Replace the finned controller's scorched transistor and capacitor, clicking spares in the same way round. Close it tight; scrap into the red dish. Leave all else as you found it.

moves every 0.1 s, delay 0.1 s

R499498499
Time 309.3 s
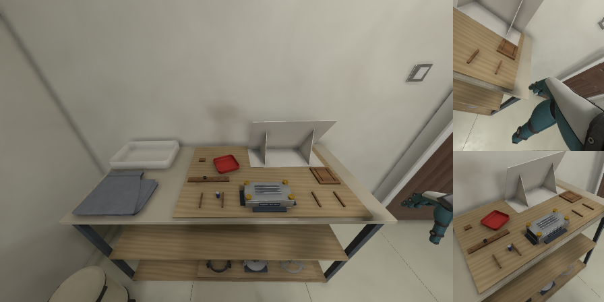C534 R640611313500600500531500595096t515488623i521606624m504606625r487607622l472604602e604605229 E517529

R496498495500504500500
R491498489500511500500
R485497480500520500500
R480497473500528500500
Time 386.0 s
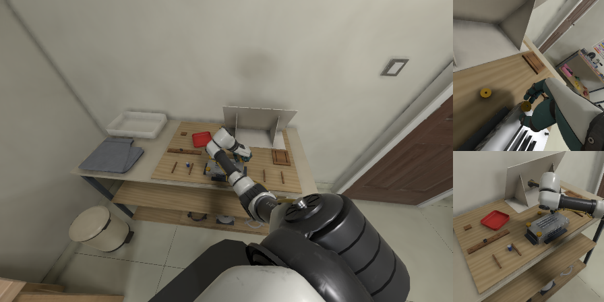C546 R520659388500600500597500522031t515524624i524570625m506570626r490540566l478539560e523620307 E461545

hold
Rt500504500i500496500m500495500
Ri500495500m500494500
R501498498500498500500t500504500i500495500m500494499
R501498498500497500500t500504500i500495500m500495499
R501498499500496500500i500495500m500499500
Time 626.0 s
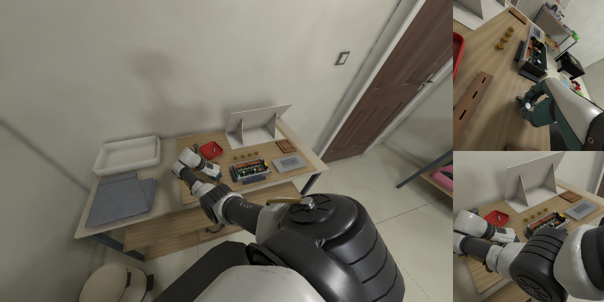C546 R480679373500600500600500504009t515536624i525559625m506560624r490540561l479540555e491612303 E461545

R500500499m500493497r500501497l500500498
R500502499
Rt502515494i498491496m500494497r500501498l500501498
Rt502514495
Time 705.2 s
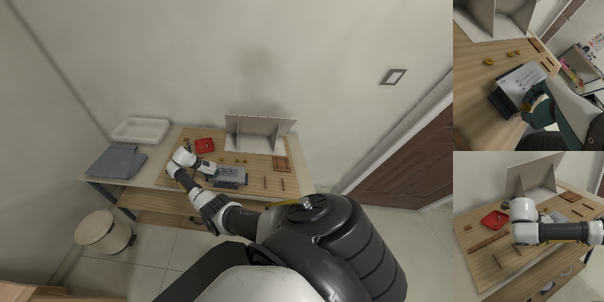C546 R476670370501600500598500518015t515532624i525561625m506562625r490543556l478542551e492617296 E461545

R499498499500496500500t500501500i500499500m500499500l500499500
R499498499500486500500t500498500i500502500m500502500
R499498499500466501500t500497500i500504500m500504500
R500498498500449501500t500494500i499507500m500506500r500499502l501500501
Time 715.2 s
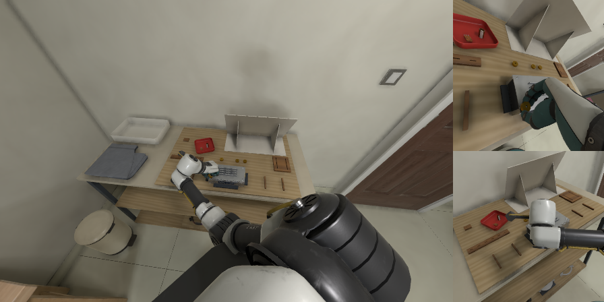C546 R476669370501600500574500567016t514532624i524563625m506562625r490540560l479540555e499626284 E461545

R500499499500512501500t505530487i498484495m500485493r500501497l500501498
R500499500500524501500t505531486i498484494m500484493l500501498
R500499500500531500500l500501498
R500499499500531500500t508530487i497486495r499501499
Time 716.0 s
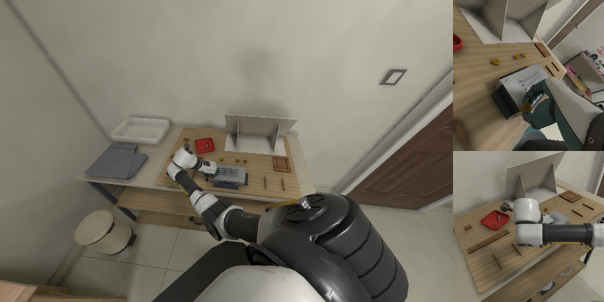C546 R476669370500600500596500528015t512532624i524560624m507564625r490542556l478542551e493619294 E461545

Rt507521492
Rt503511497i499497499m500493498
Rt499500500i500499500m500500501
Rt499498500i500501500m500502500
Rt500497500i500504500m500504500
Rt500490500i500511500m500510499r500499502l500499501
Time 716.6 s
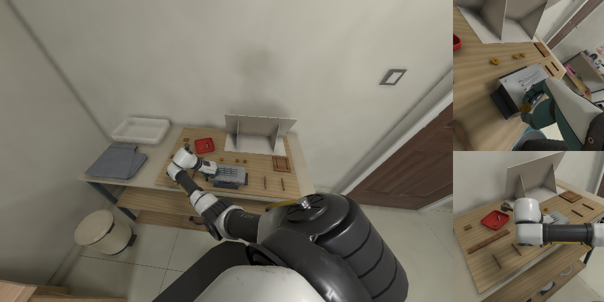C546 R476670370500600500596500528021t514529624i524563625m507566625r490543556l478542551e493619294 E461545

Rt501489500i500513500m500508500r500497503l501498505
Rt501493500i499507501r500498506l500499503
Rt501498500r500499504l501498503
R499492499500502500500r500500503l501498503
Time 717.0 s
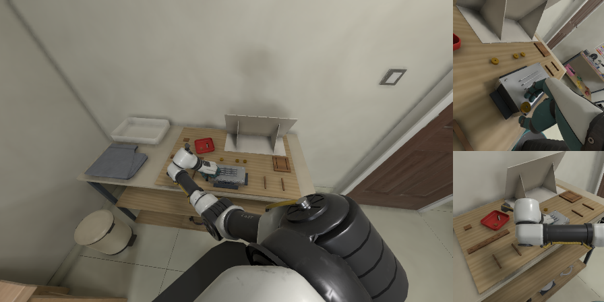C546 R476670370500600500596500528039t515519624i524574625m507574625r490540561l478540555e493619294 E461545

R499483499500506500500t500501500i500499500r500500502
R500479499500507500500r500500502l500500502
R501483500r500500502l500500502
R505489502500496500500r500500502
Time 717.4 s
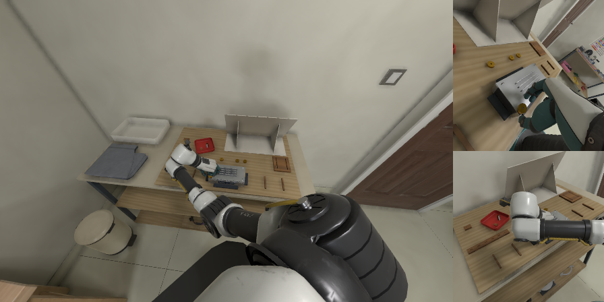C546 R476664370500600500598500522038t515520624i524573625m507574625r490540564l479539558e492618295 E461545

R512493507500486500500r500500502
R522496513501474500500l500501501
R531497520501463500500
R538498525501454500500
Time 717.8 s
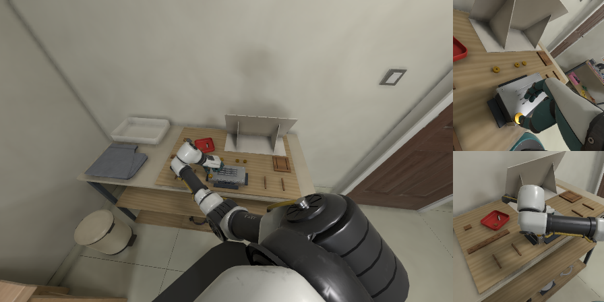C546 R482662374499600500589500545038t515520624i524573625m507574625r490540566l479539559e497621294 E461545

R542498529500448500500
R545499531501445500500
R545498531501444500500
R542498529501447500500
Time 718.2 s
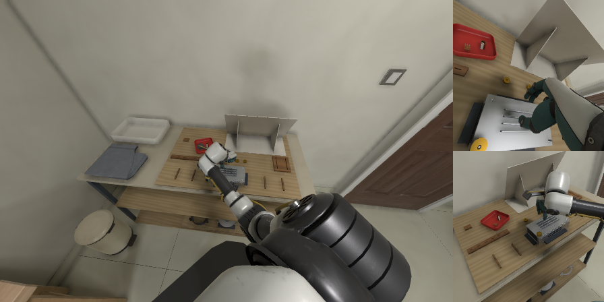C546 R499663386500600499538501592038t515520624i524573625m507574625r490540566l479539560e522628292 E461545

R538497526501451500500
R535498524500455501500
R532498522500459501500
R530498520500463501500
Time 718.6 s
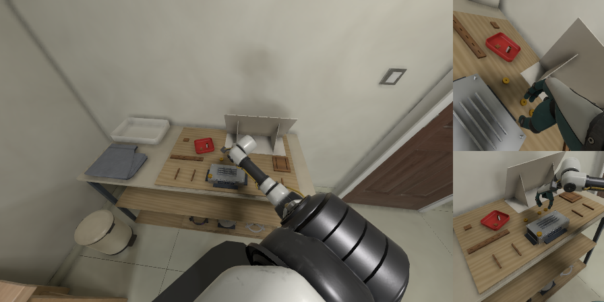C546 R513663397501600500473501596038t515520624i524573625m507574625r490540566l479539560e552621300 E461545

R527499519500466501500
R525505518500469501500
R523518516500473501500
R517528511500481501500
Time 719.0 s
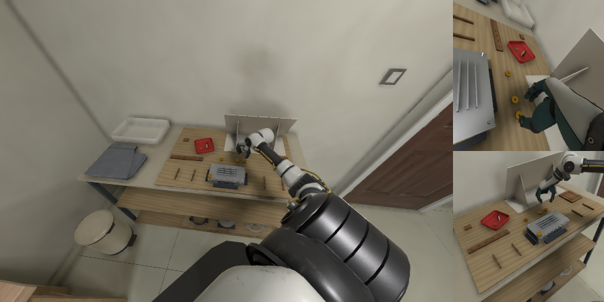C546 R524665404500600500433500574038t515520624i524573625m507574625r490540566l479539560e563609310 E461545

R507529505501490500500
R501522500501496500500
R499510498
hold
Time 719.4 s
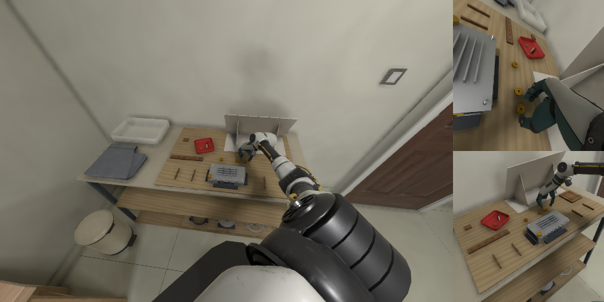C546 R528676406499600500423500564038t515520624i524573625m507574625r490540566l479539560e556608315 E461545

R500498498
R500498498
hold
hold
hold
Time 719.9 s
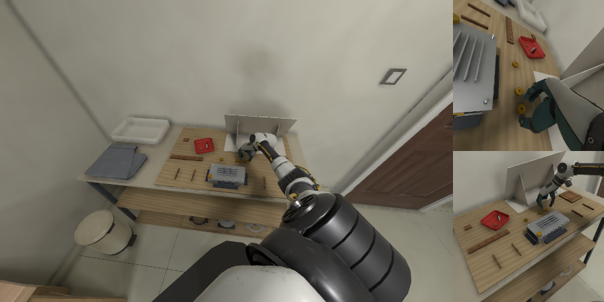C546 R527676406500600500423500564038t515520624i524573625m507574625r490540566l479539560e556608315 E461545

hold
hold
R501497499
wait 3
R499506499
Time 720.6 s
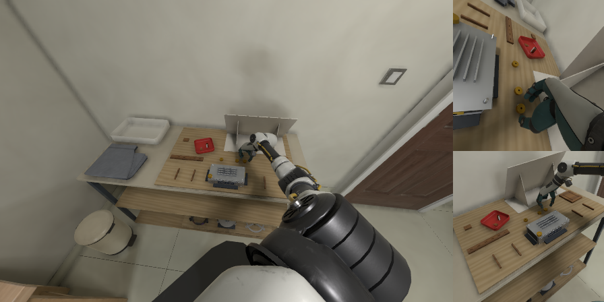C546 R528676407500600500423500564038t515520624i524573625m507574625r490540566l479539560e556608315 E461545

R500513500
R500516500
R499513499500501499500
R499507498
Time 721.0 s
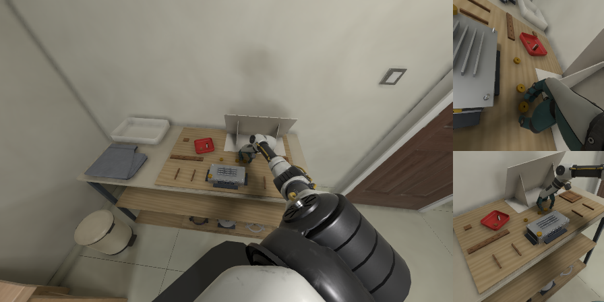C546 R528681407500600500423500564038t515520624i524573625m507574625r490540566l479539560e552608317 E461545

hold
hold
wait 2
Rt500505500i500494500m500494500
Rt500511500i500488500m500488500
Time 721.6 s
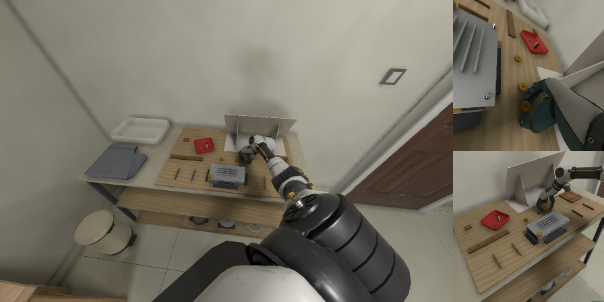C546 R528682407500600500424500565038t515520624i524573625m507574625r490540566l479539560e550608317 E461545

Rt500511500i500489500m500488500
Rt501504499i500497499m499498499
Rt502513496i499493497m499495497r500501498l500500498
Rt503524491i498488496m499490495r500500497l501500497
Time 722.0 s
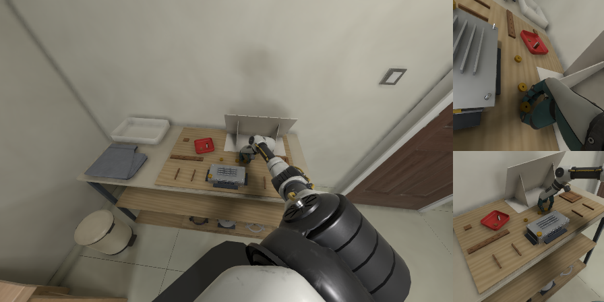C546 R528682407500600500424500565020t515529624i524564626m507563626r490540566l479539560e550608317 E461545

Rt502519494i498490497m500492497r500500497
Rt502518494i498489496m500492497r500500497l501501497
Rt502519493i498488496r500500497
Rt502521493r500500497l500500498
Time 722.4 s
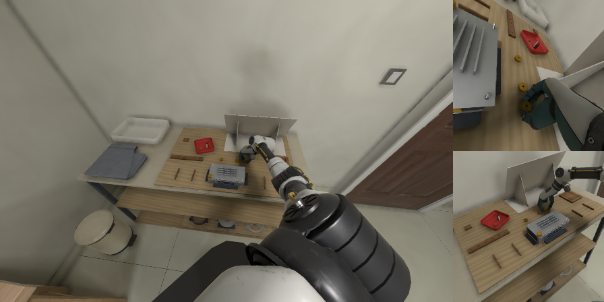C546 R528683407500600500424500565016t515532623i524563625m506562624r490540562l479540556e550608317 E461545

Rt502521492i498488496m500491496r500500497l500500498
Rt503522492i498487496l500500498
R500490499r500501497l500501498
R499477499t503523491i497486495m499490495l500501498
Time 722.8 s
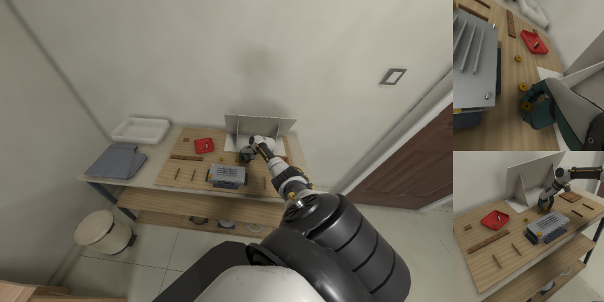C546 R528683407500600500424500565015t514532623i525563625m506562624r490540559l479540553e550608317 E461545

R500461498500498500500
R499449495500494500500t504524490r499501499l500501499
R497453488500483500500t505526489i497485494m500489495
R494471478500466500500t505528488i497483494m500488495r500502499
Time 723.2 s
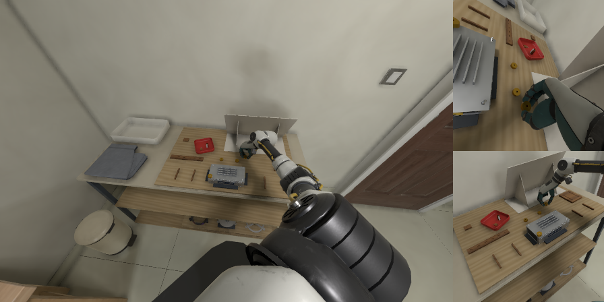C546 R528670407501600500422500562015t514532623i524563625m505561623r490541557l478541551e559606315 E461545

R492488470499453500500
R490495467499446501500
R489497466499444501500
R490498468499447501500
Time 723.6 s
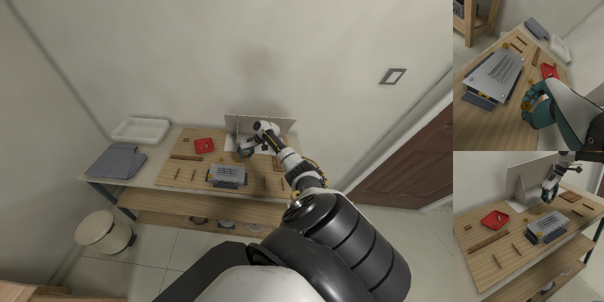C546 R525663397501600500401501511014t515533623i525563625m505561624r490543556l478542551e559602319 E461545

R491499471499453500500t504526489i497484494m500489495
R493502478499466500500
R495503485499479500500t504525490
R498502492499490500500
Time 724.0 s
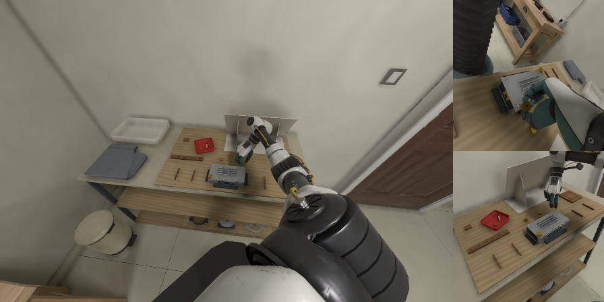C546 R522663386501600501413501451014t515533623i525563625m505561624r490543556l478542551e549602323 E461545

R499499496t504524490m501490496
hold
hold
hold
